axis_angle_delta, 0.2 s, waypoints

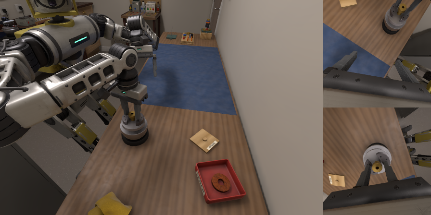R 400 -189 124, 0 0 -100, -98 19 0, 38. L 360 21 160, 20 -40 -90, -90 -44 0, 110. Base. Camera 602 -555 502, -19 73 -65, 97 26 1

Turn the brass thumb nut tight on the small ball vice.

right position: 0.0 0.0 -0.3; rotation: 0.00 0.00 1.00 19.5
left position: 0.0 0.0 0.0
base: 0.0 0.0 0.0
